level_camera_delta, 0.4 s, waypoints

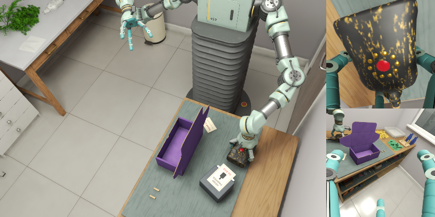R -234 899 1004, 21 37 -91, -98 15 -16, 142, tips 0 -82 147, 71 41 147, -71 41 147. L 282 1264 557, 6 100 -3, -95 7 31, 93, tips 0 66 146, 44 -28 147, -38 -26 146. Base. Camera 1314, -9 83 55, 99 10 0

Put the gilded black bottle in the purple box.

R500500500 L491439552500503500485t500463497i487525496m519532490 B500500500
